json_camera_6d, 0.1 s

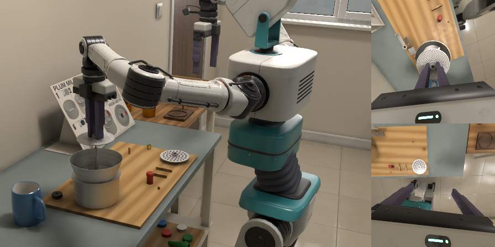R 72 -210 1694, -5 94 34, 48 -28 83, 128. L -267 30 1354, -4 94 35, 83 23 -52, 21. Base. Camera 738, 5 -94 -34
{"right": {"position": [0.072, -0.210, 1.694], "rotation": [-0.873, -0.204, 0.442, 0.485, -0.279, 0.829], "gripper": 0.128}, "left": {"position": [-0.267, 0.030, 1.354], "rotation": [0.562, -0.266, 0.783, 0.826, 0.229, -0.515], "gripper": 0.021}, "base": [0.000, 0.000, 0.000]}

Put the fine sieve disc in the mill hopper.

{"right": {"position": [0.072, -0.211, 1.694], "rotation": [-0.873, -0.204, 0.442, 0.485, -0.279, 0.829], "gripper": 0.128}, "left": {"position": [-0.268, 0.038, 1.357], "rotation": [0.562, -0.263, 0.785, 0.826, 0.231, -0.514], "gripper": 0.000}, "base": [0.000, 0.000, 0.000]}
